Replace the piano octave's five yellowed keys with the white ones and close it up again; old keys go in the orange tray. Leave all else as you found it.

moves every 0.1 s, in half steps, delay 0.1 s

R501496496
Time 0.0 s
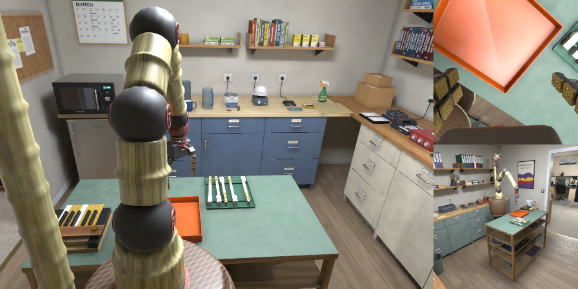C525 R464660493500600501569499572132e465515420

R510492494503516503500
R525486492509538506500
R545480487514566508500
R560474483521590508500
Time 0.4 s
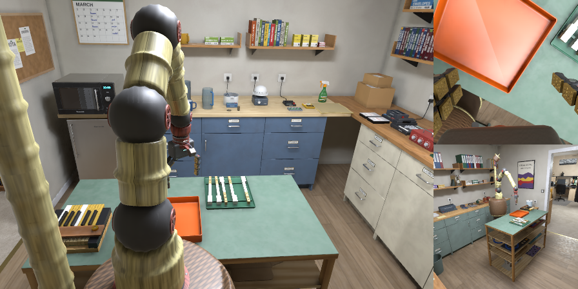C525 R469658492497600506585499553132e467513416

R567472481525598507500
R565472482524594502500
R560474485523588500500
R553478489520580495500
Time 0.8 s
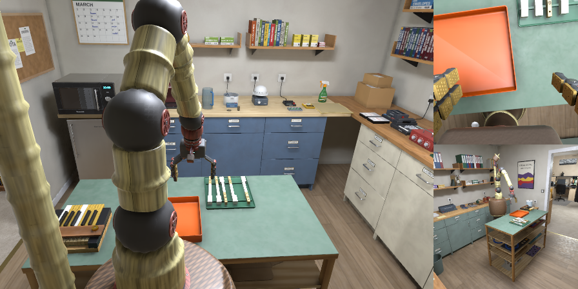C525 R483653489504597524599499488132e470508404

R548480490517572492500
R546480490515568492500
R549480488515568490500
R550480484514568487500
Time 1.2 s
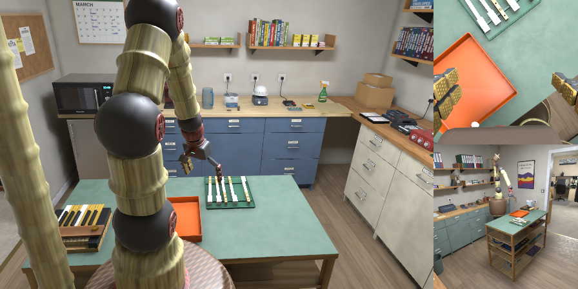C525 R492650487521594528581500441132e469508397

R549478486512566485500
R551476487511570482500
R560474485510584478500
R565472482509592475500
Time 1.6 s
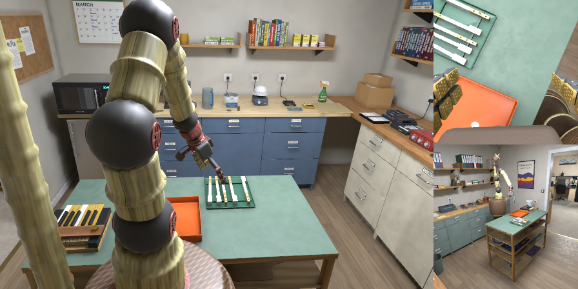C525 R503646484543588518540500408132e467513396

R554476483506578477500
R539482488503556482500
R521488491499528489500
hold
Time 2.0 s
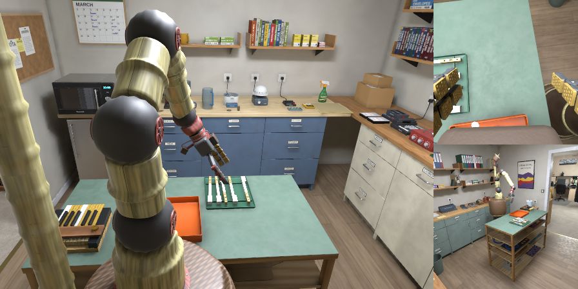C525 R512643482556583499498500400132e467517404

hold
hold
hold
hold
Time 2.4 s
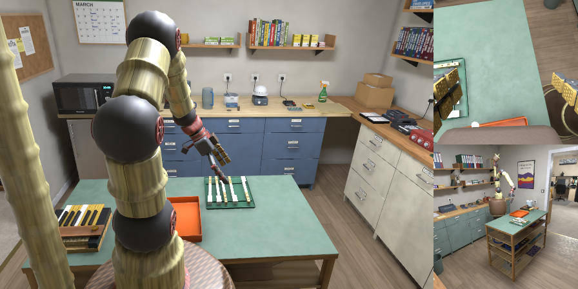C525 R511642482557582499498500400132e467517404

R501496498
hold
hold
hold
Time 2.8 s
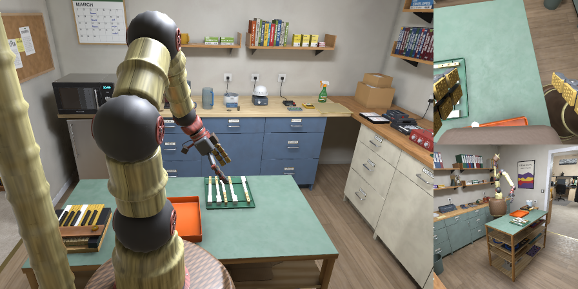C525 R512642482557582499498500400132e467517404

R501496496
hold
R516498479501500504500
R535498455502498509500
R561500427500494515500
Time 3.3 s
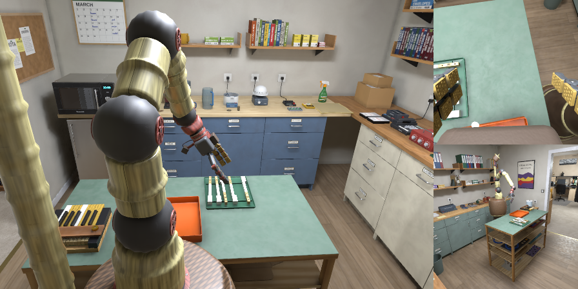C525 R513642480556583499498500400132e469516401

R579502405501492521500
R589504391500492525500
R594504388500494525500
R593506390498494524500
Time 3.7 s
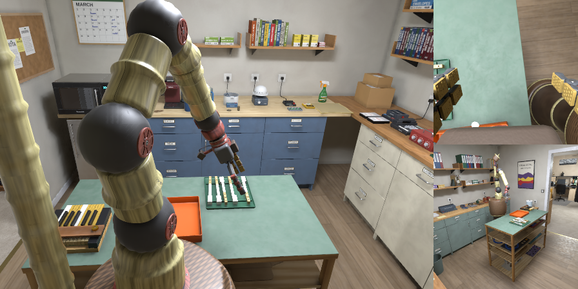C525 R530643461543590502504500400132e474510386

R593506390498492524500
R594506388498492524500
R596504387496492524500
R597506385496492524500
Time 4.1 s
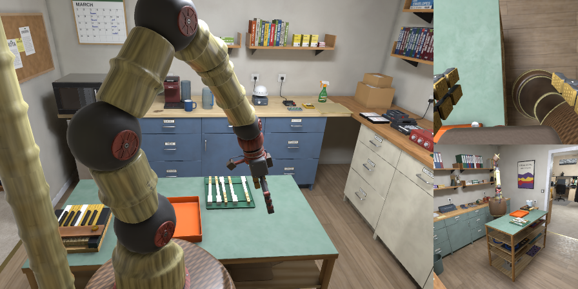C525 R549645439526597504510501401132e482506381

R596506387496492524500
R592506390496494524500
R588504395494494521500
R574504410493494517500
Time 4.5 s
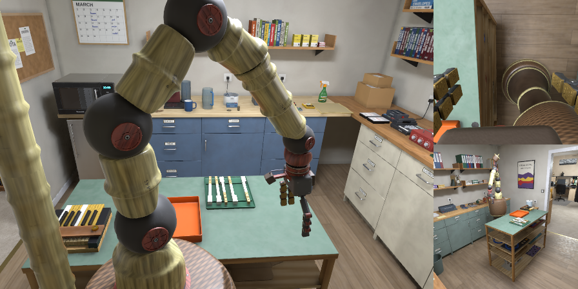C525 R569647416509600503516502401132e497508379

R555502432494494513500
R529502460495496509500
R510498486
hold
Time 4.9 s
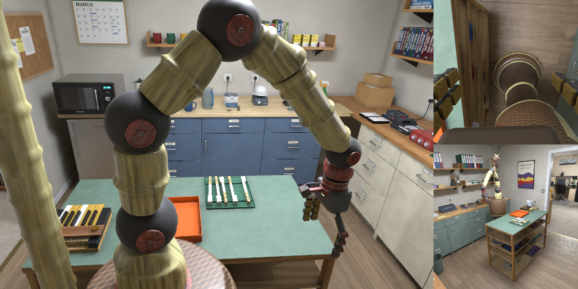C525 R580648403499600502519502402132e505510378

R495496503
hold
hold
R498498499
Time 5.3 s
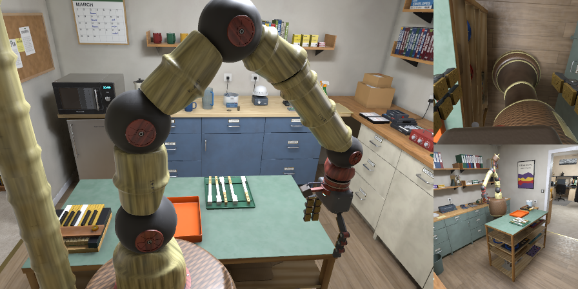C525 R579648404500600500519501402132e505510378

R496498501
hold
hold
hold
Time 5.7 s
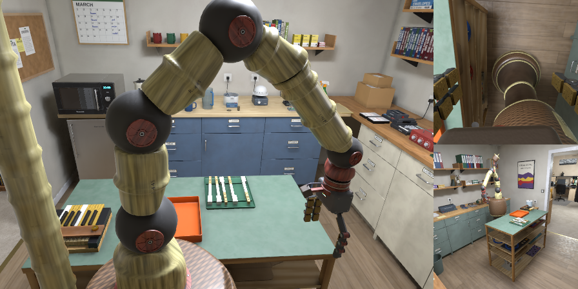C525 R579648404500600500519500402132e505510378

hold
hold
B499499500
B496497500
B493494500
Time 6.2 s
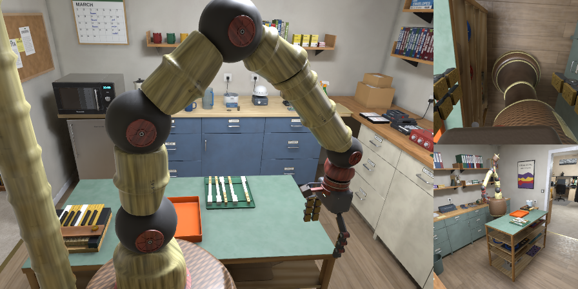C525 R580648404500600500519500402132e506510378

B491491500
B489489500
B487487500
B484485500
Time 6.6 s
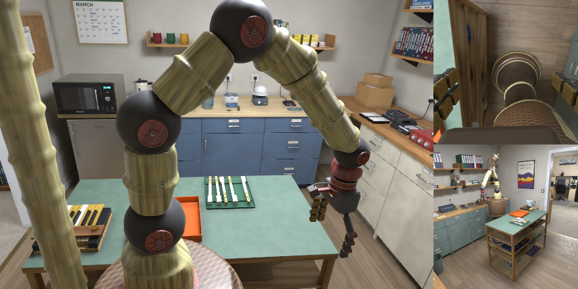C525 R586648404500600500519500402132e512510379

B482483500
B479481500
B477479500
B475477500
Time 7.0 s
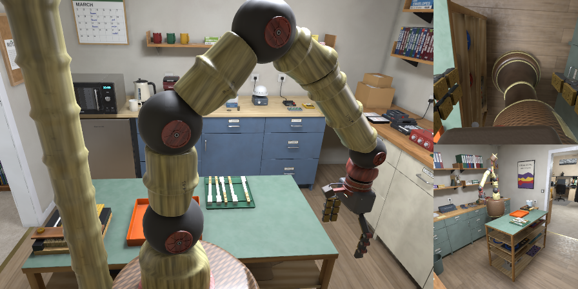C525 R597648404500600500519500402132e523510378

B474476500
B472474499
B470472499
B469471500
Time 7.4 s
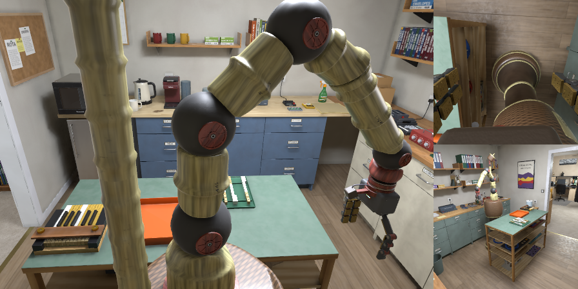C525 R612648403500600500519500402132e539510378

B468470500
B466468500
B465467500
B464466500
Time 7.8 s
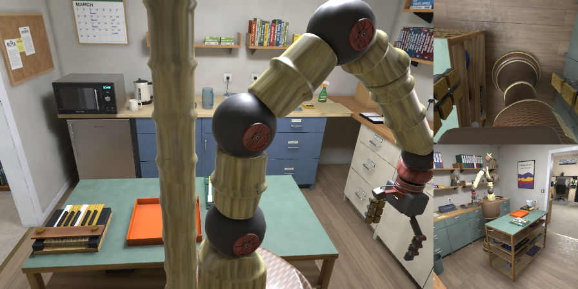C525 R631648403500600500519500402132e557510378

B463466500
B462465500
B462464500
B462464499
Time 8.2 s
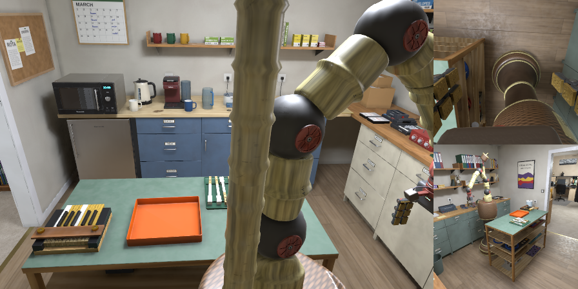C525 R652648402500600500519500402132e578510377

B462464499
B461464500
B461464500
B462465500
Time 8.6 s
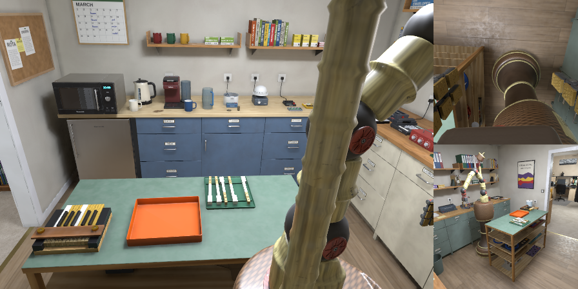C525 R674648402500600500519500402132e600510377

B463465500
B463466500
B464466500
B465467500
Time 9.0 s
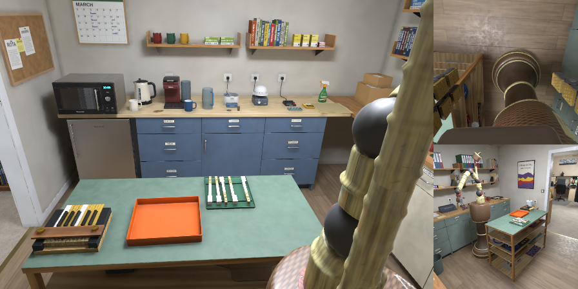C525 R694648401500600500519500402132e620510376

B466468500
B467470499
B469471499
B471472500
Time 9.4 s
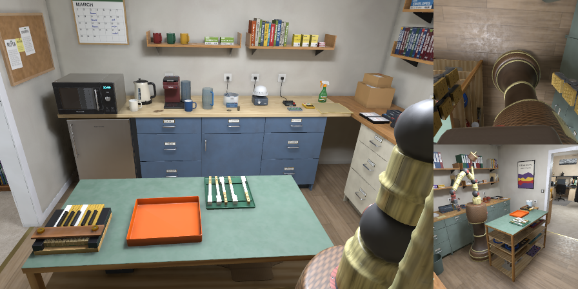C525 R713648401500600500519500402132e638510376

B472474500
B474476500
B476477500
B478479500
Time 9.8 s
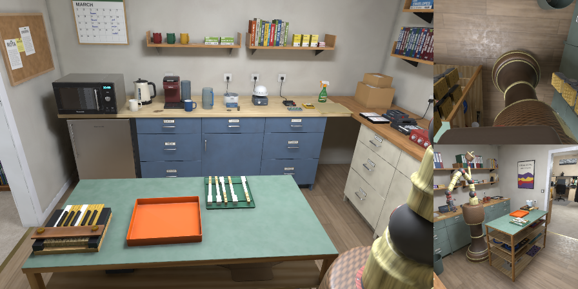C525 R728648401500600500519500402132e653510376

B479481500
B482483500
B484485500
B486487500
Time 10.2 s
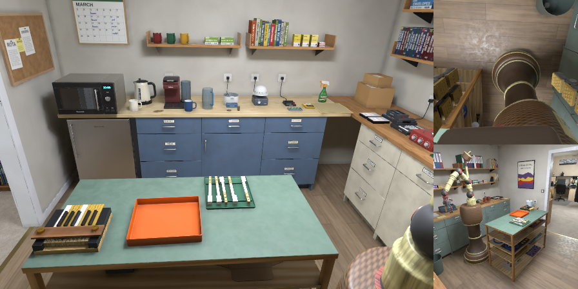C525 R738648400500600500519500402132e664510375

B489490500
B492492500
B494494500
B496496500
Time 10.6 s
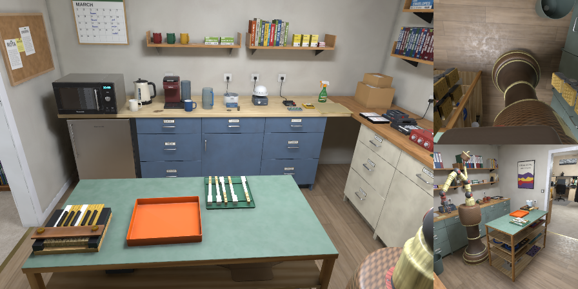C525 R743648400500600500519500402132e669510375

hold
B499499502
B497496506
B495493510
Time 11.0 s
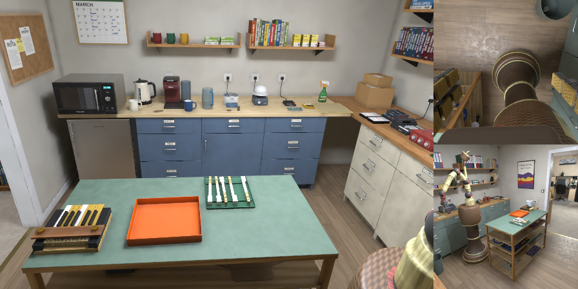C525 R744648401500600500519500402132e670510376

B494490514
B492487517
B490484521
B489482525
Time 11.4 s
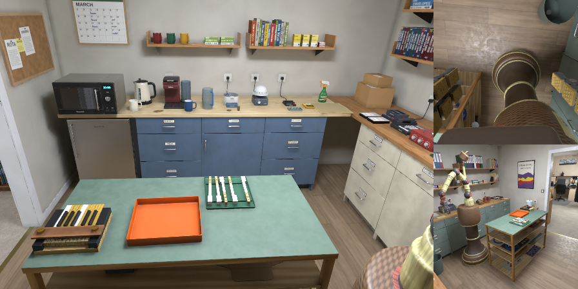C525 R748648408500600500524500403132e676510379

B488480528
B486477531
B484474535
B483472538
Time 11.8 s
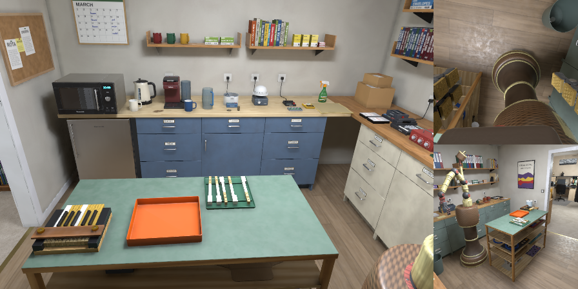C525 R753648420500600500532500405132e684510385

B482470541
B481468544
B479465546
B478464548
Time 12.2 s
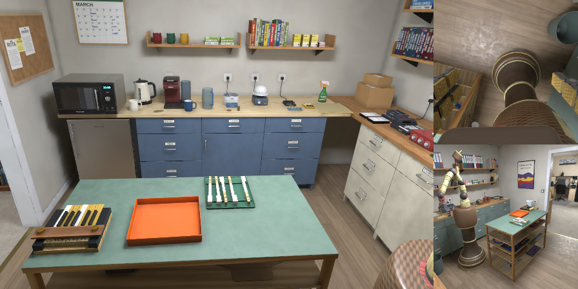C525 R759648438500600500544500410132e694510395

B478462550
B478461552
B477460554
B476459555
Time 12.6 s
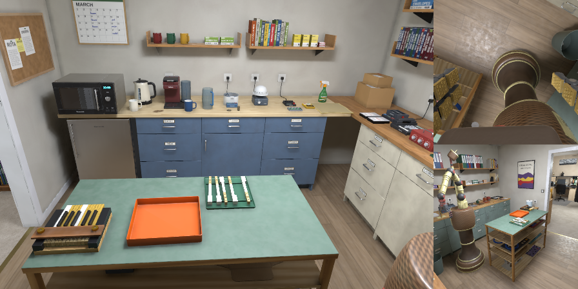C525 R763648461500600500556500417132e705510409

B475458556
B475457557
B475457558
B475457558
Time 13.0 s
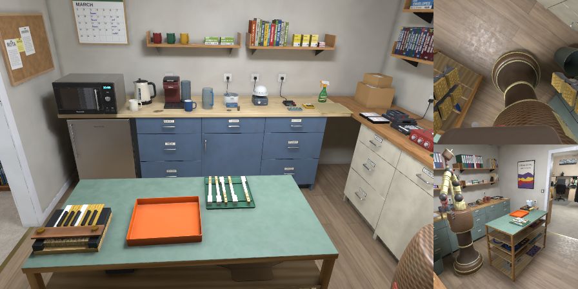C525 R764648486500600500569500427132e715510425

B475457558
B475456558
B475457558
B475458557
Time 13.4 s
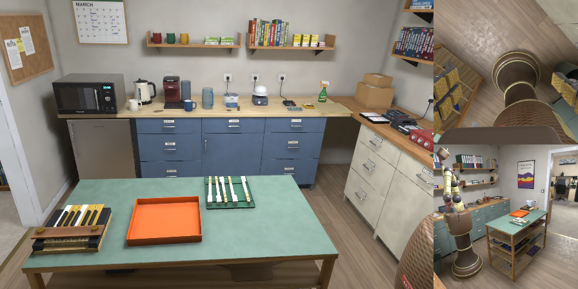C525 R760648512500600500580500440132e722510444

B476459556
B477459554
B477460553
B477462551
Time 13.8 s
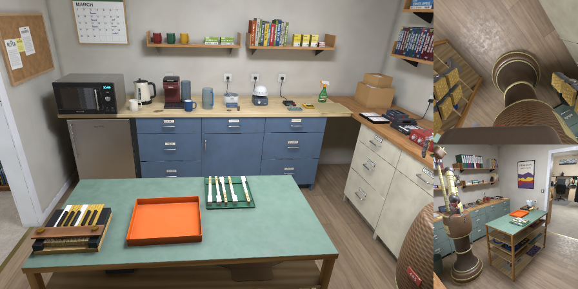C525 R753648535500600500588500453132e726510462

B478463549
B480465547
B481467545
B481469542
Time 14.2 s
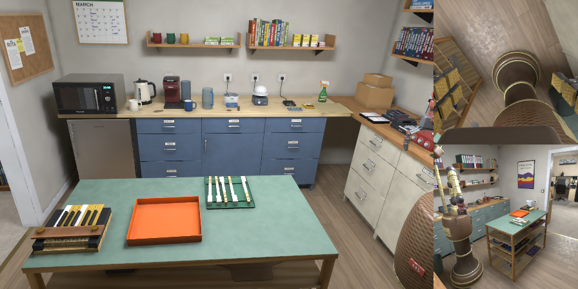C525 R744648555500600500594500465132e727510478

B482471539
B484473536
B485475533
B486478530
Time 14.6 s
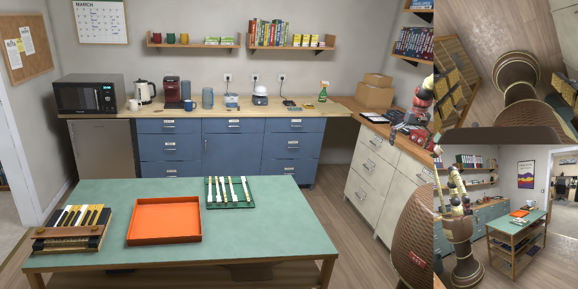C525 R735648569500600500597500475132e726510491

B488481527
B490483523
B492486519
B493489515
